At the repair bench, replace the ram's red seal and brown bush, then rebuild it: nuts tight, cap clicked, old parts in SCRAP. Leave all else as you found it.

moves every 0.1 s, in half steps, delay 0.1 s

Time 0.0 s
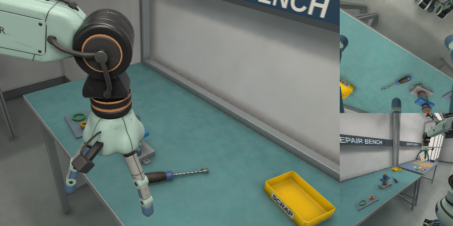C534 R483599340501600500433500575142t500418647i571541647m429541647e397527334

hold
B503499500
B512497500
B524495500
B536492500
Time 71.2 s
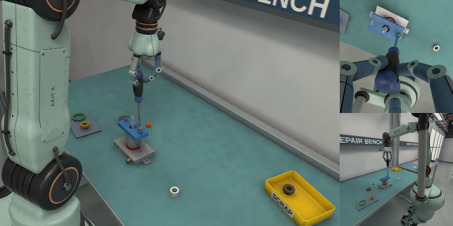C534 R485605449491600501553505416023t500477645i505506640m474512647e451526373

R496500500501498497500t500495500i504502501m497501500
R486500498501498488500
R479500497500506482500i502501500
R483500497499540489500t500501500i504502501m502500500
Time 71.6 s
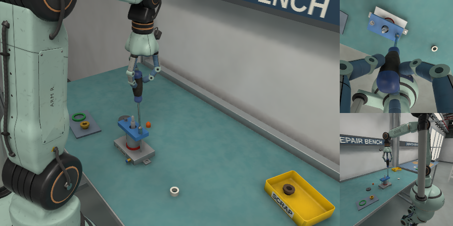C534 R483605449497600501554503416032t500472646i508508640m471513647e450526372

R496500500498576496500t500501500i504502501
R503500501500592500500
R500500500500588500500t500499500i505503501
R499500498500554500500i508503503m501501500
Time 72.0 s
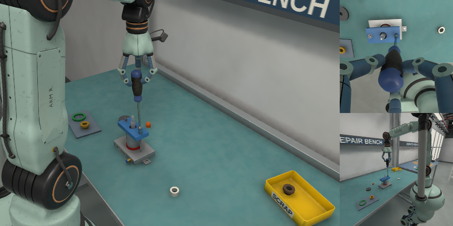C534 R482605449500600501511501401033t500473646i512510641m472513647e449525370

R500500500500520500500t500498501i510503504m501501500
R500500500t500498501i509503504m501501500
Rm501501500
Rt500505501i498498502m506498500
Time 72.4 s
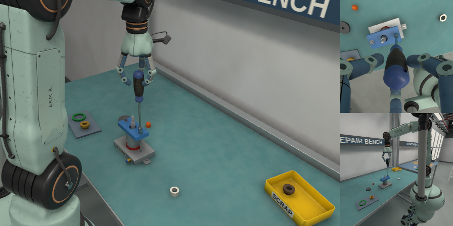C534 R482605449500600501486501401041t500471646i522514646m473514647e449525370

Rt500512500i492495501m511495500
Rt500509500i494496500m508496500
Rt500508497i491494496m510494496
Rt500515492i480488488m520488488
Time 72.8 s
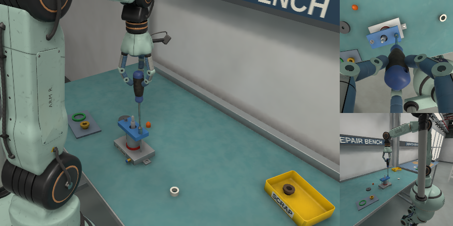C534 R482605449500600501486501401029t500478647i519511647m480512648e449525370

Rt500523486i471483479m530482479
Rt500524486i470484479m530482479
Rt500523487
Rt500522488
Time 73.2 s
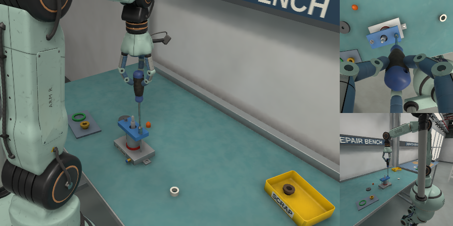C534 R482605449500600501486501401026t500480645i518510646m481511646e449525370

hold
R500500500500496500500
R500500500500478500500
R500498500500460500500
R500498500500450500500
R500498500500448500500m532485479
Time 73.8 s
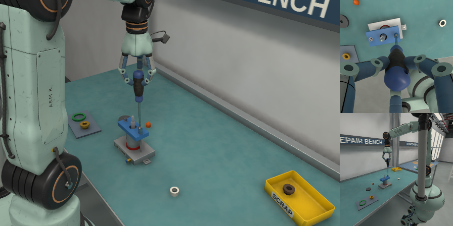C534 R482605449500600501501501400026t500480646i516511646m479509646e449525370

R500498500500448500500i476481482m534487479
R500498500500448500500i480479483m537489479
R499498498500448500500i482477483m538492478
R499498498500452500500i483474483m540493477
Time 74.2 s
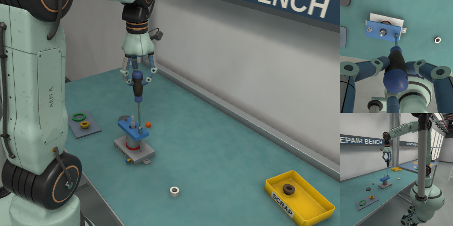C534 R482606449500600501538501408027t500480645i510516645m475505646e449525370

R499498498500468500500i484473482m540495478
Rt499522488i484472482m540496478
hold
hold
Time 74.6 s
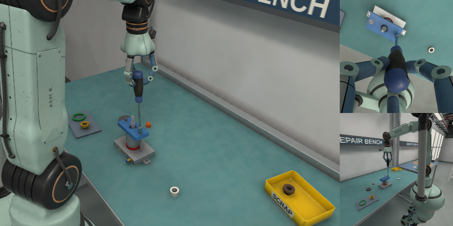C534 R482605449500600501558501419026t500480645i513515645m477507646e449525370

Rt499522488i474476480m533489479
Rt499518490i470487483m520487486
Rt499514494i470495488m509487493
R500498500500498500500t500513494i469498488m506486494
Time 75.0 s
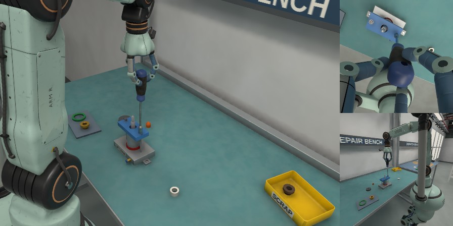C534 R482606449500600501559501419027t500481645i527502646m493516643e449525370

R500500500500466500500t500512495i470498489m506486494
R500500500500422500500t500512495i473495489m509488493
R498500501498396501500t500514494i473490486m515488490
R498500501498388501500t500516492i474488485m521489488
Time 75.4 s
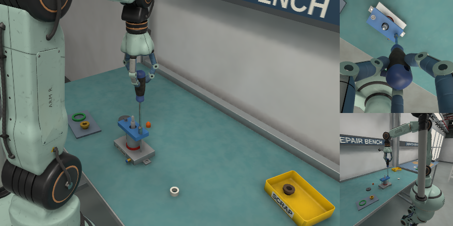C534 R482605449500600501578500438027t500480646i520510646m483511646e449525370

R500500500500388500500t500517491i474486484m524489486
R502500499500388500500i474487485m523489487
R500498500500388500500t500516492i475487485
R500498500501390502500i474487485
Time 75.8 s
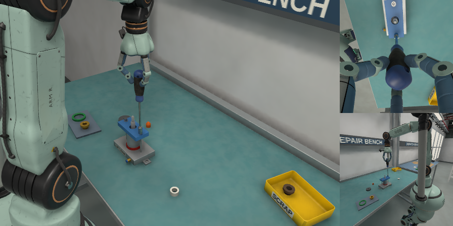C534 R482605449501600501600499507026t500480646i520510646m482511646e449525370

R500500500499388503500t500517492i473487484m523488486
R500500500498388501500
R500500500500386500500i474488485
R500500500500388500500
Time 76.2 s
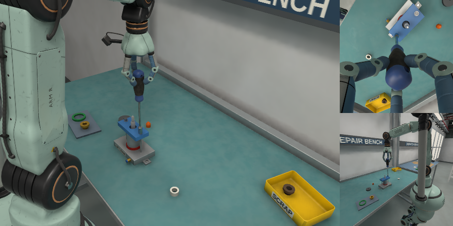C534 R482605449500600501554500584026t500480646i520510646m482511646e449525370

R500500500500388500500
R500500500500388500500
R500500500500388500500
R500500500500388500500
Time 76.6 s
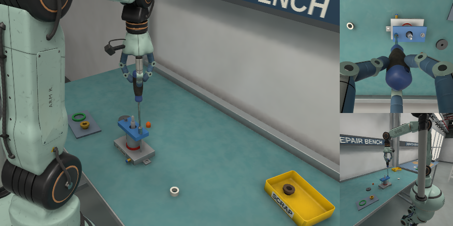C534 R482605449500600501474499596026t500480646i520510646m482511646e449525370

R500500500500388500500
R500500500500388500500
R500500500499388498500
R500500500499388498500t501516492i473489485m523489487
